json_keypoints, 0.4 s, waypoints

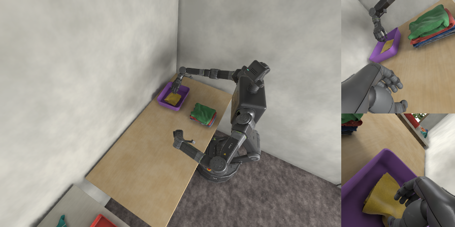R 571 -287 79, 13 7 -99, 20 97 10, 35, tips 15 22 124, 21 72 125, 4 72 125, -13 71 122, -28 74 109. L 420 251 122, 4 -17 -99, -21 96 -17, 24, tips 15 -27 125, 21 -66 125, 4 -67 125, -13 -67 121, -27 -69 109. Base. Camera 325 950 1383, 14 -58 -80, -97 -24 0
{"right": {"points": [554.7, -296.1, 197.7, 565.2, -314.1, 76.3, 576.4, -260.4, 81.9], "thumb": [15.4, 21.7, 124.3], "index": [21.0, 71.9, 125.3], "middle": [3.7, 71.9, 125.1], "ring": [-12.5, 71.0, 122.1], "little": [-28.0, 74.0, 109.4]}, "left": {"points": [415.6, 271.0, 240.7, 415.7, 272.3, 118.6, 424.9, 229.7, 126.2], "thumb": [15.2, -27.3, 124.7], "index": [20.8, -66.3, 125.4], "middle": [4.1, -66.7, 125.3], "ring": [-12.6, -66.6, 121.1], "little": [-27.4, -68.9, 108.8]}, "base": [0.0, 0.0, 0.000]}

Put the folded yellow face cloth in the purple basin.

{"right": {"points": [557.0, -290.7, 180.8, 566.0, -307.6, 61.3, 572.7, -277.5, 61.5], "thumb": [15.9, 34.8, 122.8], "index": [21.0, 60.3, 124.4], "middle": [3.8, 61.9, 124.7], "ring": [-12.6, 61.8, 121.1], "little": [-27.7, 63.6, 109.4]}, "left": {"points": [415.5, 270.2, 240.9, 415.7, 271.6, 118.9, 424.9, 228.9, 126.5], "thumb": [15.2, -26.8, 124.8], "index": [21.1, -66.1, 125.0], "middle": [3.8, -67.0, 125.5], "little": [-27.3, -68.9, 108.7]}, "base": [0.0, -0.5, 0.000]}
